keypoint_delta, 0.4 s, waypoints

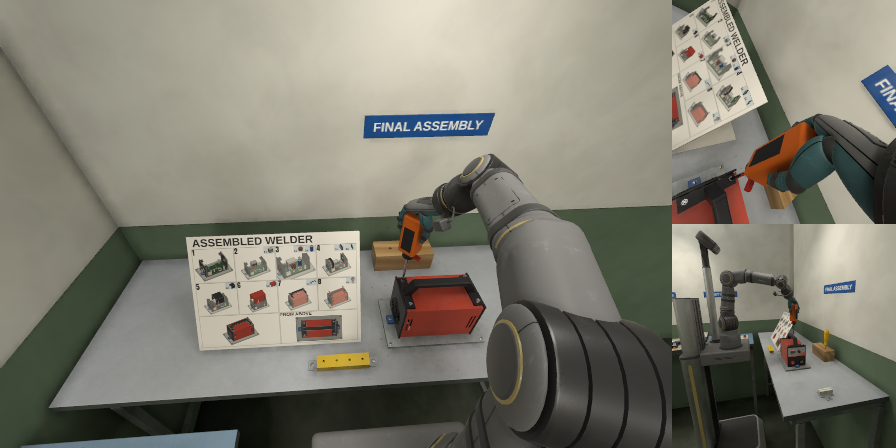R 172 413 462, 1 100 0, -56 0 83, 36, tips 7 17 104, 19 65 105, 5 67 106. Base. Camera 715, 0 64 77, 100 0 0

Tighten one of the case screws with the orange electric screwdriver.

R501497500500499517507500486t513528491i499487498m499481495 B500500500
